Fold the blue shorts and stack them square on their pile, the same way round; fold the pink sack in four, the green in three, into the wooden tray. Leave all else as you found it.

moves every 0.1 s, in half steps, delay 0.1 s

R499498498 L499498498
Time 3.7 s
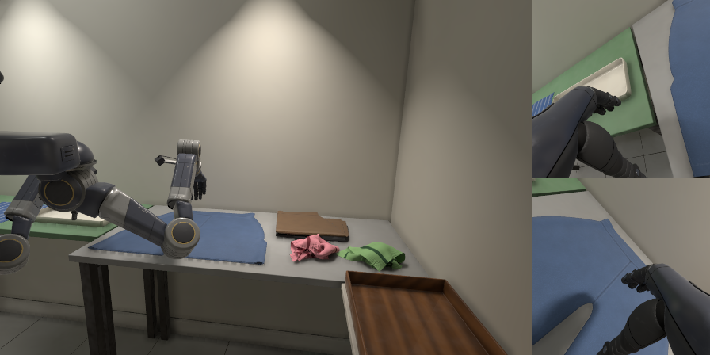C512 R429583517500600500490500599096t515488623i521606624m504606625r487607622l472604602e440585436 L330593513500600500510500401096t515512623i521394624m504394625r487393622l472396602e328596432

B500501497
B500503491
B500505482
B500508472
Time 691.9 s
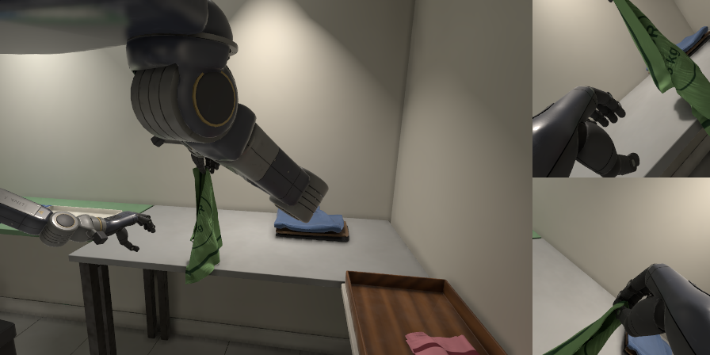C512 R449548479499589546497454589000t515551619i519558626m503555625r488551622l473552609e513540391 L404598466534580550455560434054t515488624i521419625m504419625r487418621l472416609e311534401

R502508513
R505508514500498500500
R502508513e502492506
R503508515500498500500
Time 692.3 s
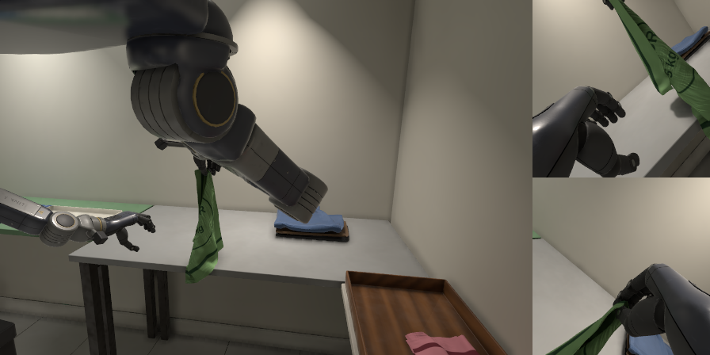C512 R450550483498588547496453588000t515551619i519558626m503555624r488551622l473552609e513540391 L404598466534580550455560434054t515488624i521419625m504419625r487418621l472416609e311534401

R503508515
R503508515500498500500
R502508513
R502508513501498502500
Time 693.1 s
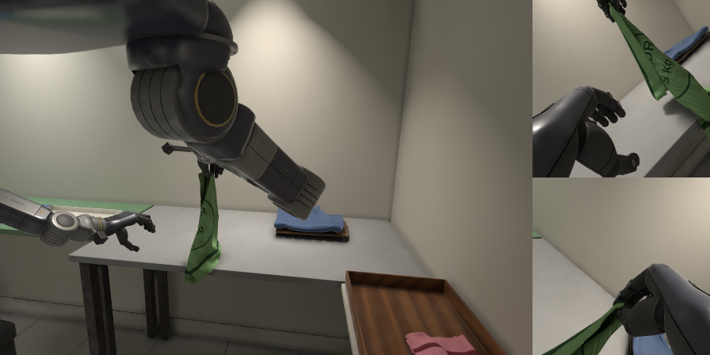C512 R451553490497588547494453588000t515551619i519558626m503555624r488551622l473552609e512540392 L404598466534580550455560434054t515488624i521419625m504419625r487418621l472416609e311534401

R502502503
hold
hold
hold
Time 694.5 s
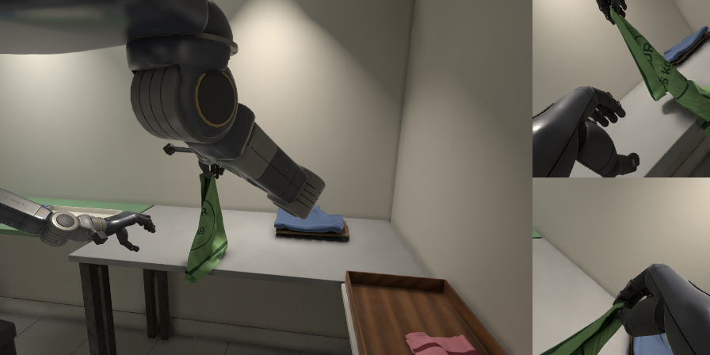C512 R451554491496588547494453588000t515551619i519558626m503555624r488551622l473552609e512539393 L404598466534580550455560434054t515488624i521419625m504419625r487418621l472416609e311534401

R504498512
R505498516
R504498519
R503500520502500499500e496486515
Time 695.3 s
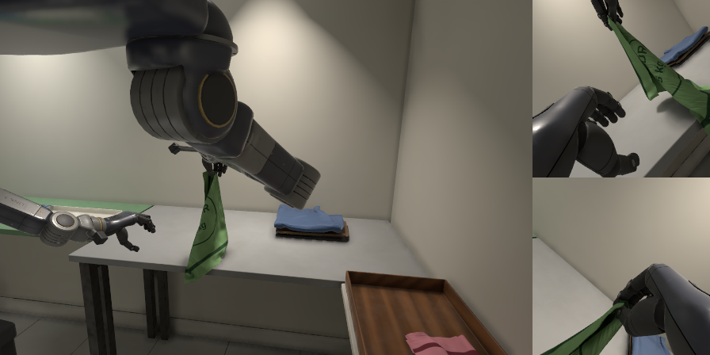C512 R452554500497588547493453588000t515551619i519558626m503555624r488551622l473552609e510535398 L404598466534580550455560434054t515488624i521419625m504419625r487418621l472416609e311534401

R504498522
R504498522
R504498519
R505500516
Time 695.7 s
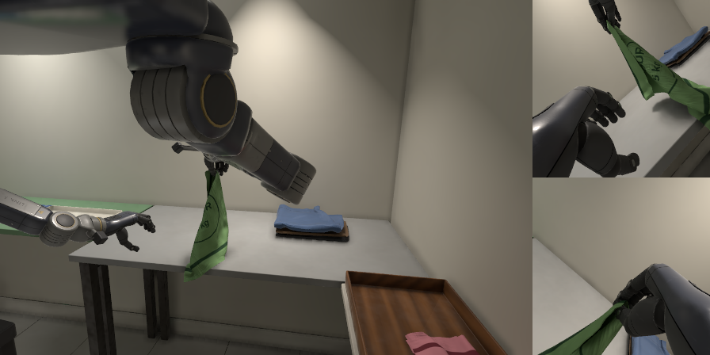C512 R453554506497588547493453588000t515551619i519558626m503555624r488551622l473552609e508534400 L404598466534580550455560434054t515488624i521419625m504419625r487418621l472416609e311534401

R503500515
R503498510
R504498505
R501498502
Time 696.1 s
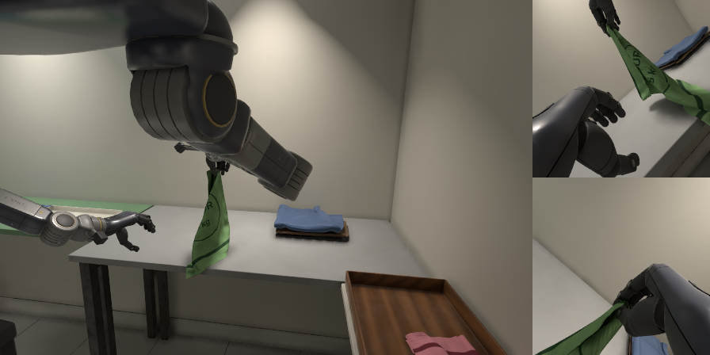C512 R453554509497588547493453588000t515551619i519558626m503555624r488551622l473552609e507533402 L404598466534580550455560434054t515488624i521419625m504419625r487418621l472416609e311534401

hold
hold
hold
hold
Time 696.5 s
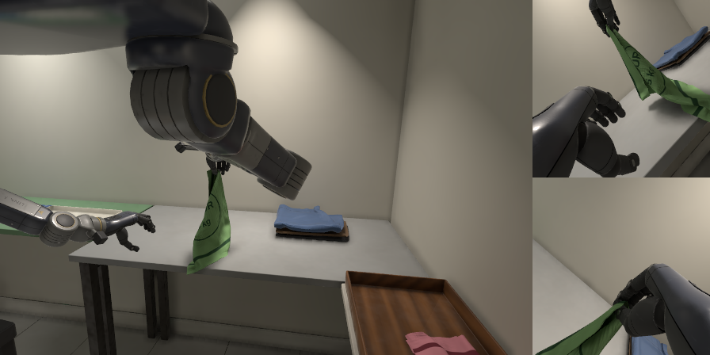C512 R453554510497588547494453588000t515551619i519558626m503555624r488551622l473552609e507532402 L404598466534580550455560434054t515488624i521419625m504419625r487418621l472416609e311534401

hold
hold
hold
hold
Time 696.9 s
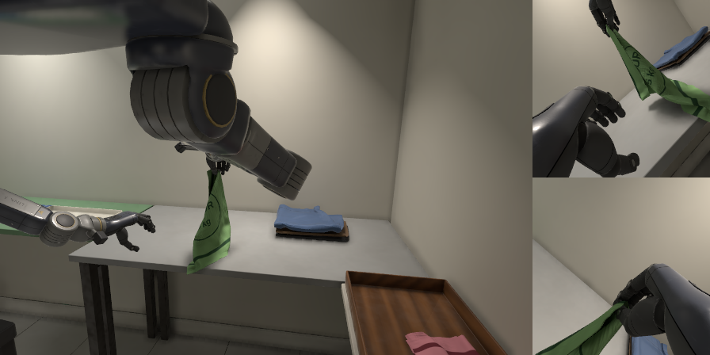C512 R453554509497588547494453588000t515551619i519558626m503555624r488551622l473552609e507533402 L404598466534580550455560434054t515488624i521419625m504419625r487418621l472416609e311534401

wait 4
L509498496
L519500491t500501500i500499500m500499500l501499500
L528500487
L535500487500498500500m500499500r500499500
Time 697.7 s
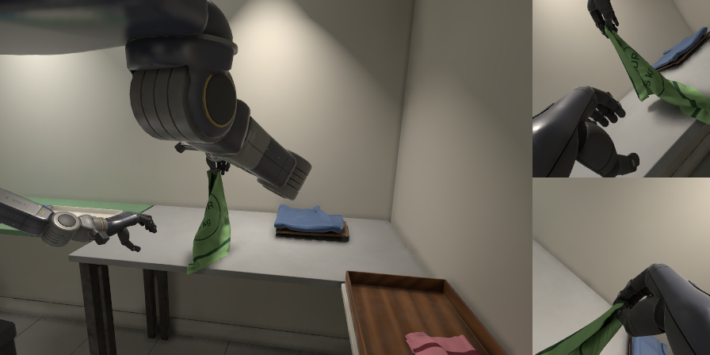C512 R453554509497588547494453588000t515551619i519558626m503555624r488551622l473552609e507533402 L407598465534580550455560434055t515488624i521418625m504418625r487418621l472415609e312536401

L542504487
L547508483t500501500i500499500m500499500r500499500l500499500
L547508486501498502500r500499500
L547510486t500501500i500499500m500499500r500499500l500499500
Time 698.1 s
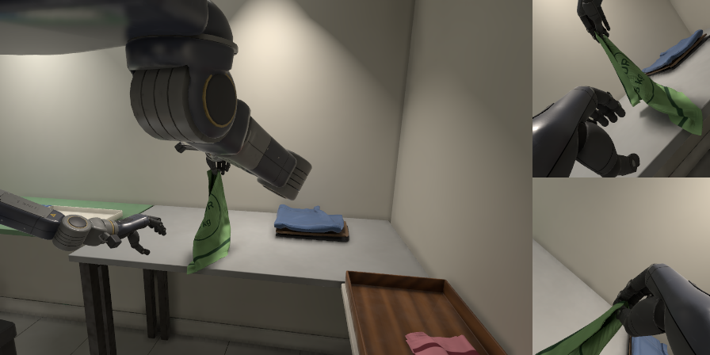C512 R453554509497588547494453588000t515551619i519558626m503555624r488551622l473552609e507533402 L416600462534580550456560434057t515489624i521417625m504417625r487417621l473414609e318543403

L542514487500498500500r500499500
L541516488t500501500i500499500m500499500r500499500l500499500
L537516490
L536518491t500502500i500498500m500499500r500499500l500499500
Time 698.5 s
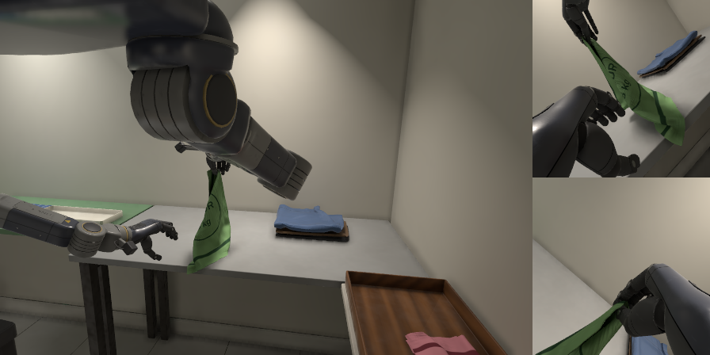C512 R453554509497588547494453588000t515551619i519558626m503555624r488551622l473552609e507533402 L425603460533580550456560433058t515490624i521417625m504416625r487416621l473413609e325550404

L532518494e534522505
L530520493500498500500m500499500r500499500e532520504
L527520493m500499500r500499500
L525522494t500501500i500499500m500498500r500498500l500499500
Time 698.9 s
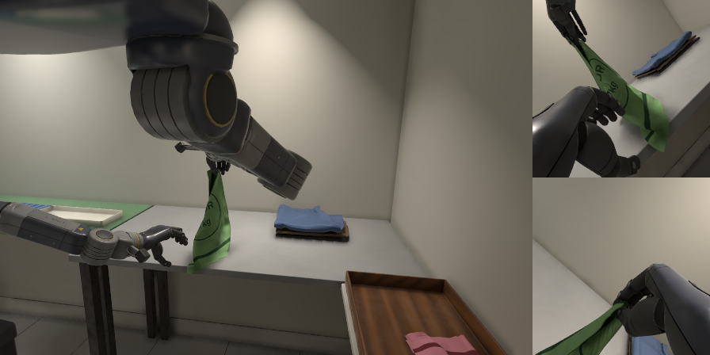C512 R453554509497588547494453588000t515551619i519558626m503555624r488551622l473552609e507532402 L432608459533580550457560433061t515491624i521415625m504415625r487415621l473412609e332554404

L522524496
L519528499t500502500i500499500l500499500
R500498497 L517534503
L516538505i500499500m500499500r500499500l500499500
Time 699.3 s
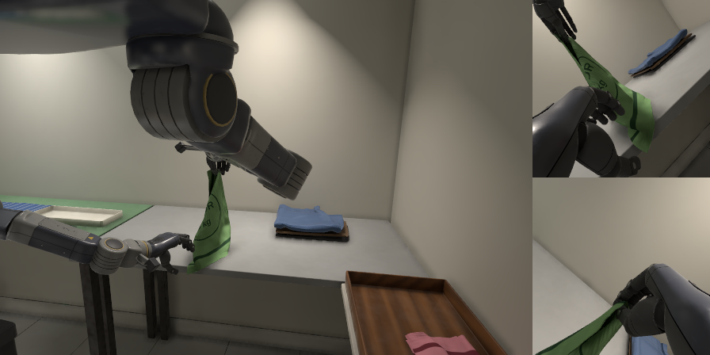C512 R453554509497588547494453588000t515551619i519558626m503555624r488551622l473552609e507532402 L437615459532580550457560433064t515493624i521414625m504414625r487413621l472411609e338558403

L515536507
L509530506
L505522504
L504516502
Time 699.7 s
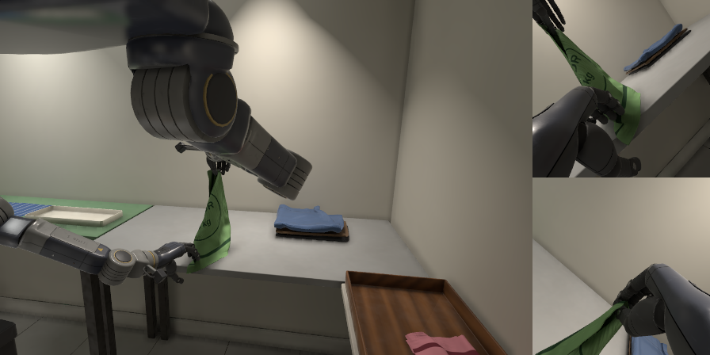C512 R453554509497588547494453588000t515551619i519558626m503555624r488551622l473552609e507532402 L440621461532580550457560433065t515493624i521413625m504413625r487412621l472410609e343561403

hold
hold
hold
hold
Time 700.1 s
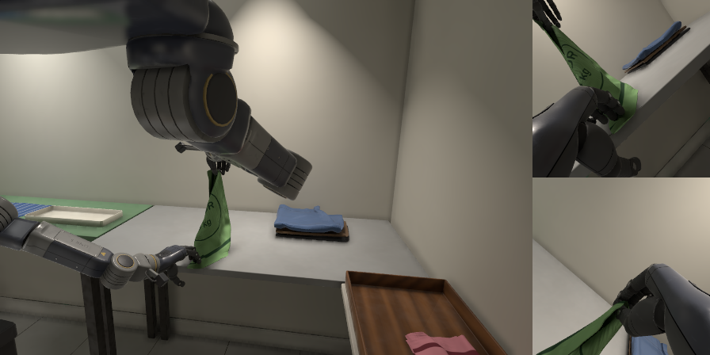C512 R453554509497588547494453588000t515551619i519558626m503555624r488551622l473552609e507532402 L440623461533580550457560433065t515493624i521413625m504413625r487413621l472411609e344561403

hold
L500498500t500497500i500502500r500506500l500506500
L501496502t501491500i500505500m500502500r500507500l500507500
L501494502t500497500i500502500m500501500r500505500
Lt500489500i500506500m500504500r500503500l500503500
L500496500t500499500i500504500r500501500l500501500
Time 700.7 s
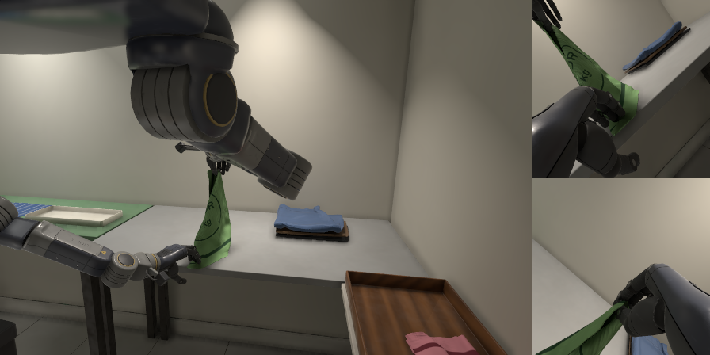C512 R453554509497588547494453588000t515551619i519558626m503555624r488551622l473552609e507532402 L440622462533580550457560433055t515486624i521417625m504415625r487419621l472418609e344561403

L501494502t500497500i500505500m500505500r500503500l500502500
L501494502m500505500l500502500
L501496502t500497500i500504500m500505500r500505500l500504500
L501496502m500505500
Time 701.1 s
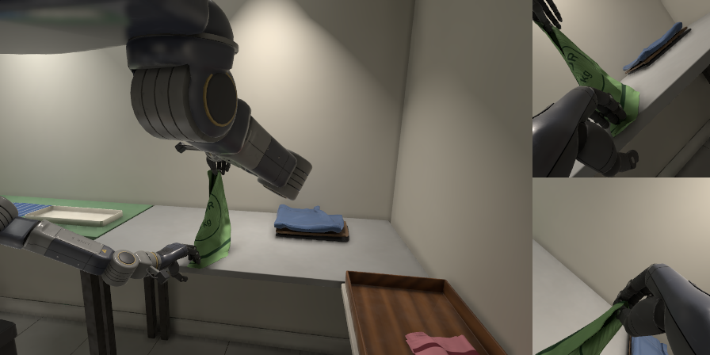C512 R453554509497588547494453588000t515551619i519558626m503555624r488551622l473552609e507532402 L441621462533580550457560433046t515483624i521423625m504421625r487422622l472421609e344561404

L501494502t500497500m500501500r500504500l500504500
Lt501485497i500508499m500504499r500504500l500504500
L500494500t500496500i500504500m500505500r500505500l500505500
L500494500t500498501i500503501r500503500l500503500
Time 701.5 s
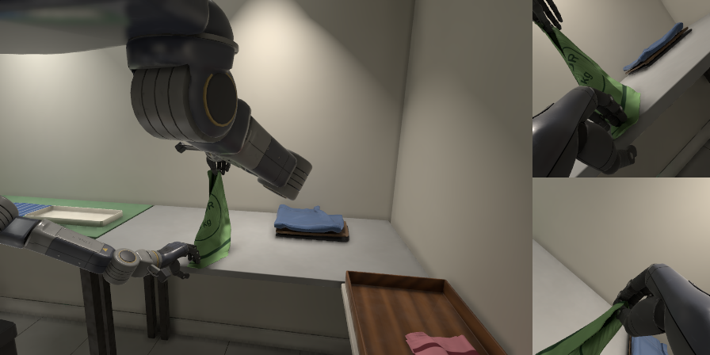C512 R453554509497588547494453588000t515551619i519558626m503555624r488551622l473552609e507532402 L441620463533580550457560433032t516475623i521429625m504427625r487429622l472427609e344561404

L501494502t499501502i500503501m500504501r500504500l500504500
Lt500498500m500505500
L503496500t500494499i500504499m500502500r500505500l500505500
L500494500t501483495i499509497m500505498
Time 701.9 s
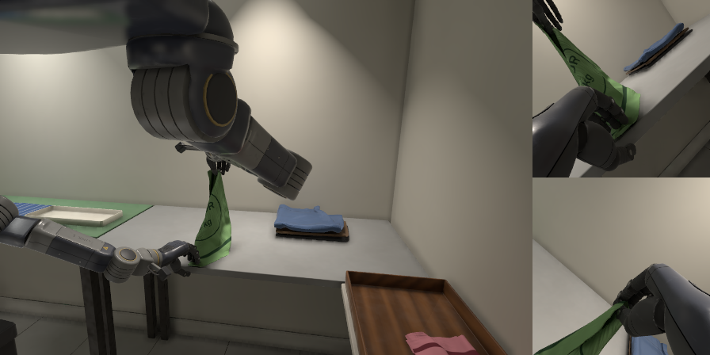C512 R453554509497588547494453588000t515551619i519558626m503555624r488551622l473552609e507532402 L441620464532580550457560433026t515473624i521433625m504431625r487433622l472431609e344561404

L500494500t500497500i500505500m500505500r500505500l500505500
Lt500501501i500501501
L500496500t499503502i500501501m500503501r500504500l501504500
Li500503500m500505500r500503500
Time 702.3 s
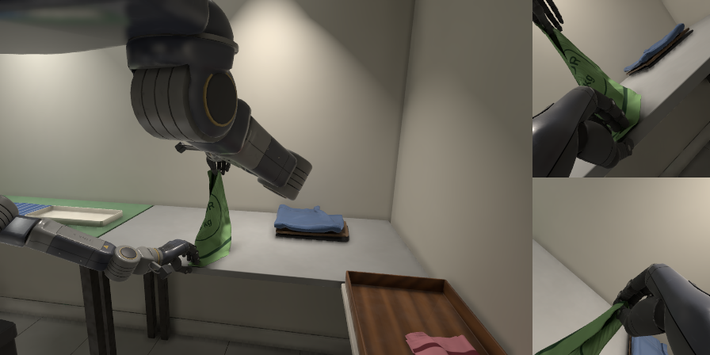C512 R453554509497588547494453588000t515551619i519558626m503555624r488551622l473552609e507532402 L441619464533580550457560433017t515468624i521437625m504436625r487438622l472436609e344561404

L500494500t500497500i500504500m500505500r500505500l500505500
Lt500497500i500504500m500505500
L500496500t500497500i500504500m500505500r500505500l500505500
L498496501t500497500i500504500m500505500r500505500l500505500
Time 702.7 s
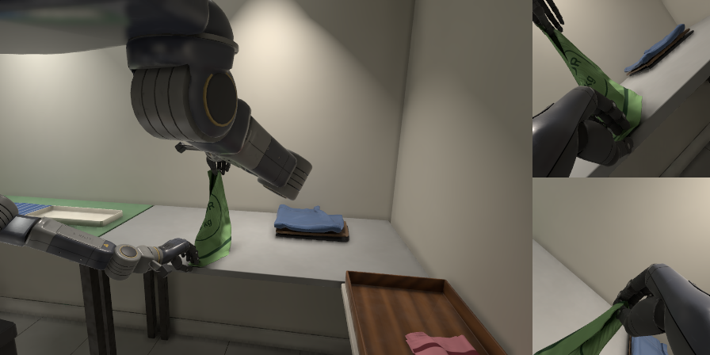C512 R453554509497588547494453588000t515551619i519558626m503555624r488551622l473552609e507532402 L441618464532580550457560433008t515465624i521442625m504443625r487443622l472441609e344561404

Lt500497500i500504500m500505500r500505500l500505500
L499496498t500497500i500505500m500505500r500504500l500504500
Lt500496500i500505500m500505500r500505500l500506500
Li500505500m500506500r500505500
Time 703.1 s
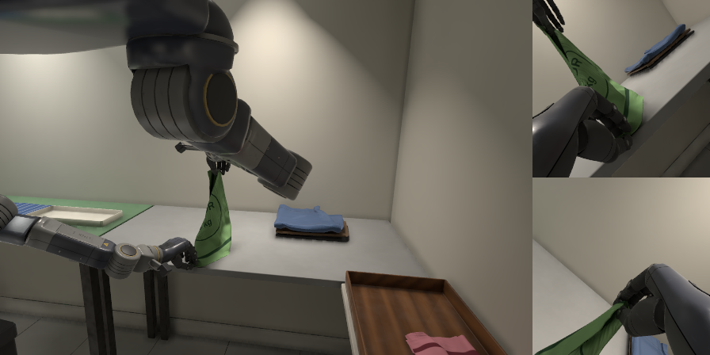C512 R453554509497588547494453588000t515551619i519558626m503555624r488551622l473552609e507532402 L441618464532580550457560433000t515462624i521447626m504449626r487449622l472448610e343560404

Lt500496500i500506499
Lt500494500
hold
Lt501484494i499510496m501506497
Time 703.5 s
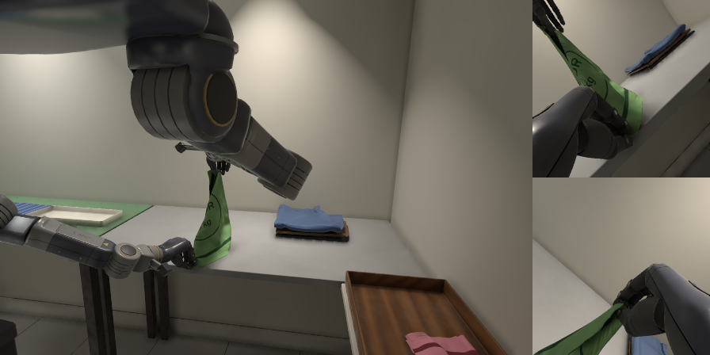C512 R453554509497588547494453588000t515551619i519558626m503555624r488551622l473552609e507532402 L441618464532580550457560433000t515462626i521449626m503451627r487453622l472451609e343560404

Lt504470486i498517492m501509495
Lt506460478i497522489m502512493
hold
Lt508466480
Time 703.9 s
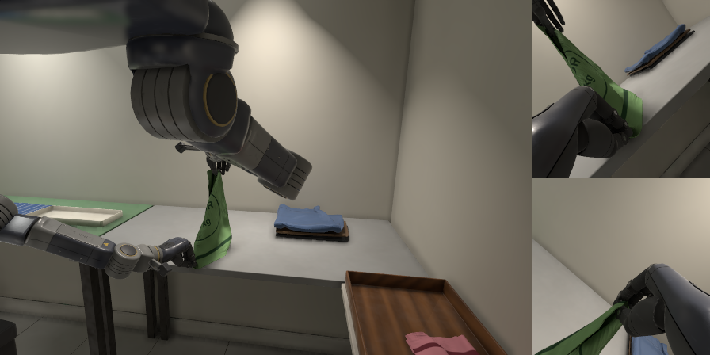C512 R453554509497588547494453588000t515551619i519558626m503555624r488551622l473552609e507532402 L441618464533580550457560433000t512455623i521452625m502453626r487453622l472451609e343560404

hold
hold
hold
hold
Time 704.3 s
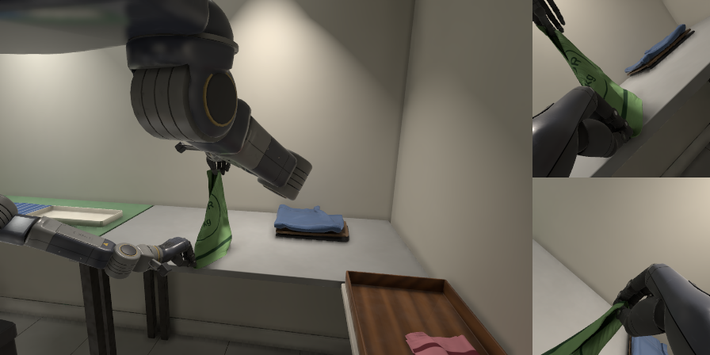C512 R453554509497588547494453588000t515551619i519558626m503555624r488551622l473552609e507532402 L441618464532580551457560433000t512455623i521452625m502453625r487453622l472451609e343560404

hold
hold
hold
hold
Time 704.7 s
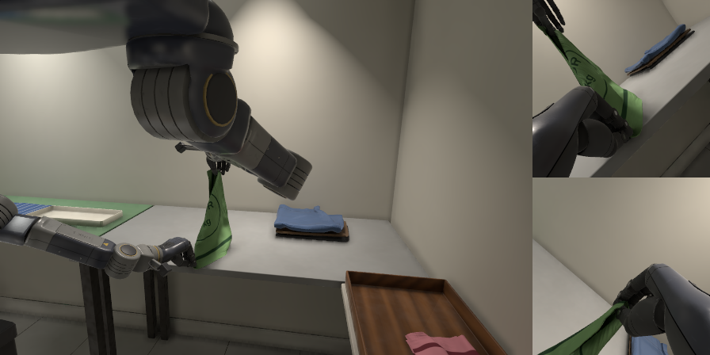C512 R453554509497588547494453588000t515551619i519558626m503555624r488551622l473552609e507532402 L441618464532580551457560433000t512455623i521452625m502453625r487453622l472451609e343560404

hold
hold
L499496496t507471484i497518491m503509495
L497494492t505483493i499509496m502504497r500497500l500497500
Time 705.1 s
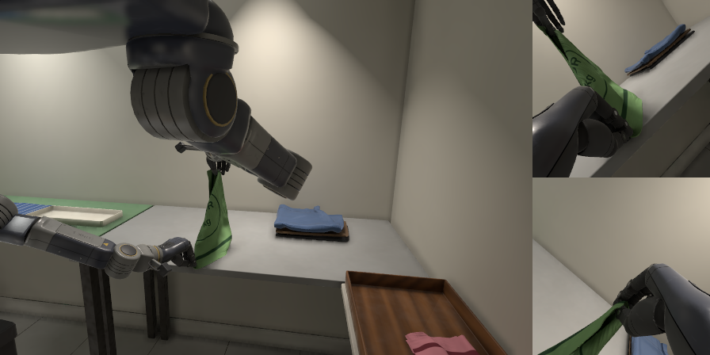C512 R453554509497588547494453588000t515551619i519558626m503555624r488551622l473552609e507532402 L441618464532580550457560433000t513455623i522452625m502453625r487453622l472451609e343560404

L496492491t503504500i500494500m501493500r500490500l500491500
L496490491502502499500t502505502i500495501m501495500r500494500l500495500
L494490492t502516502i499488500m501486500r501492499l500491500
L494492492t502513503i498493500m501492500r500497500l501496500
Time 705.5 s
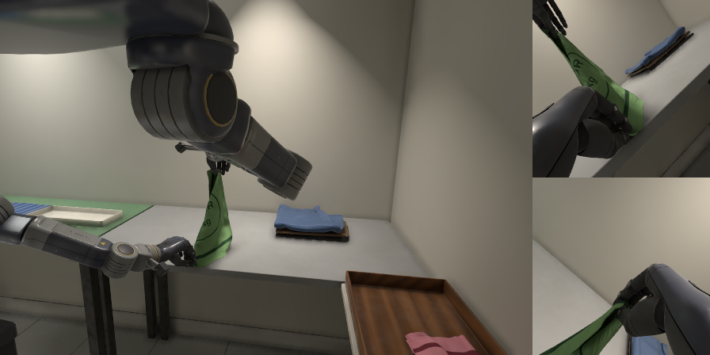C512 R453554509497588547494453588000t515551619i519558626m503555624r488551622l473552609e507532402 L440616462533580551457561433006t515464625i522443626m504442625r488444621l472441609e341560404

L497496492t501513500i498489499m501488500r500491500l501493500
L498498494t500503500i499497500m500497500r500496501
Lt500506499i500494500m500494500r500491500l500492500
L498498494t500502500i501497500m500498500r500495500
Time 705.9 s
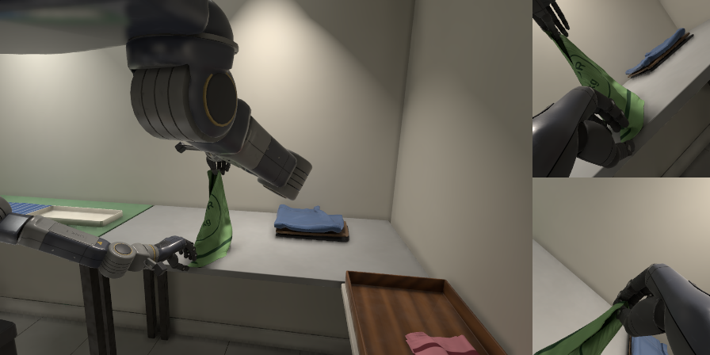C512 R453554509497588547494453588000t515551619i519558626m503555624r488551622l473552609e507532402 L440616462533580551457561433022t515472624i520435625m504435625r487435622l473434609e340560404

Lt500506500i501494500m500494500r500493500l500492500
L498500494t500503500i500497500m500497500r500497500l500496500
Lt500506500i500494500m500494500r500494500l500494500
L499500496t500503500i500497500m500498500r500497500l500498500
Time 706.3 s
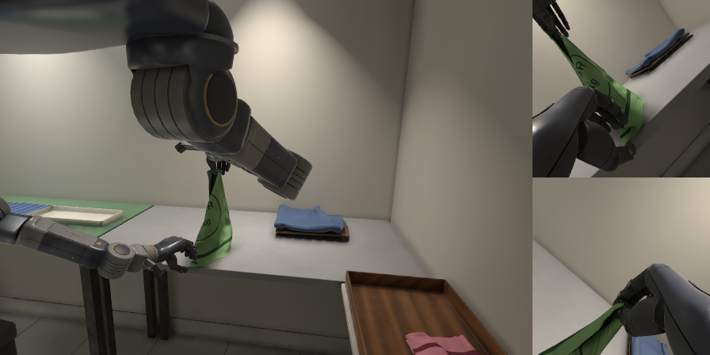C512 R453554509497588547494453588000t515551619i519558626m503555624r488551622l473552609e507532402 L439616461533580551456561433031t515476624i521430625m504430625r487430622l473427609e340559403

L498498494t500506500i500494500m500494500r500494500l500494500
L500498493t500503500i500497500m500497500r500497500l500497500
L499500496t500507500i500494500m500494500r500494500l500494500
L498500494t500503500i500497500m500497500r500497500l500497500
